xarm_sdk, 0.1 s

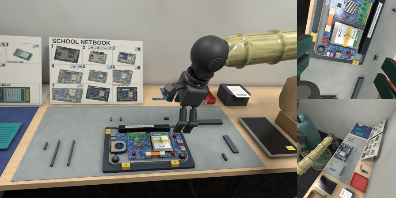R 578 -114 169, 28 6 -96, 94 -22 26, 112. Camera 135 186 540, 78 -35 -52, -36 -93 8
arm.set_servo_cartesian([578.1, -113.5, 169.2, 165.0, -6.5, 78.4])
arm.set_gripper_position(850)

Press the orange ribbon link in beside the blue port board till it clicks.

arm.set_servo_cartesian([580.2, -122.3, 179.5, 163.0, -7.2, 78.6])
